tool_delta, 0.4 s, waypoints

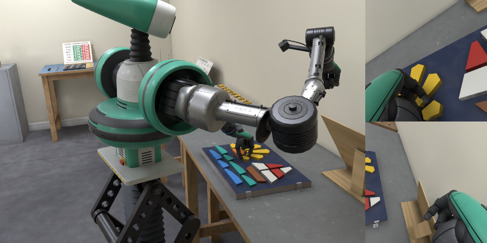R 402 303 1069, 1 100 0, 52 -1 86, 27, tips 15 18 125, 15 76 126, 7 44 74, -10 40 66, -21 39 60. L 235 635 1398, 5 100 1, -87 5 -49, 16, tips 14 -25 124, 15 -67 126, 6 -44 70, -10 -41 62, -21 -40 56. Base. Camera 1522, -2 32 95, 100 5 0

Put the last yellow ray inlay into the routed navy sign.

R500500500500500500501t500500500m500500500r500500500l500500500 L480497408499501509506t501504500i500495500m500501503r500501503l500500502 B500500500
